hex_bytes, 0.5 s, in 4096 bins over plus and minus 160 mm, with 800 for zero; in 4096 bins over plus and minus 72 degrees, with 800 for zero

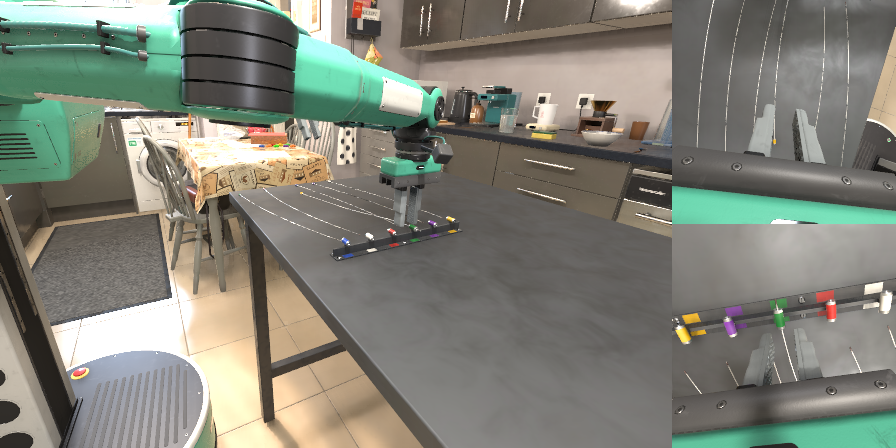R 143 237 632, 0 100 -1, -87 -1 -49, 22. L -59 107 873, 32 86 -40, -78 0 -62, 20. Camera 1124, 1 37 93, 100 -2 0

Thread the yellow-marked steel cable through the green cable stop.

87F800806800800800CCC800800800800800800D16
